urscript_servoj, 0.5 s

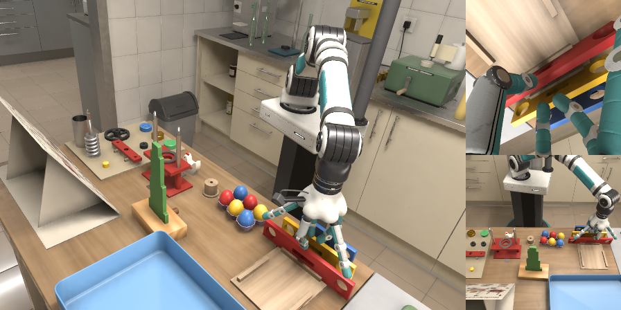R joints -50 49 59 0 72 -140, 503 530 94, 0 0 -100, -98 -17 0, 27, tips 0 -25 146, 110 -36 132, 12 16 146, -12 16 146, -110 -36 131. Torso joints 629. Base. Camera 1022 882 657, -52 -68 -52, -83 56 9
servoj([-0.8726, 0.8555, 1.0359, 0.0014, 1.2483, -2.4443])
rq_move(211)
set_thumb([0.000, -0.025, 0.146])
set_index([0.110, -0.036, 0.132])
set_middle([0.012, 0.016, 0.146])
set_ring([-0.012, 0.016, 0.146])
set_little([-0.110, -0.036, 0.131])
set_torso([0.629])
set_base([0.000, 0.000, 0.0000])

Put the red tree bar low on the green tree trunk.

servoj([-0.8720, 0.8608, 1.0448, 0.0014, 1.2357, -2.4362])
rq_move(213)
set_thumb([0.000, -0.021, 0.146])
set_index([0.113, -0.036, 0.129])
set_middle([0.012, 0.017, 0.146])
set_ring([-0.012, 0.017, 0.147])
set_little([-0.113, -0.036, 0.129])
set_base([0.000, 0.000, -0.0002])
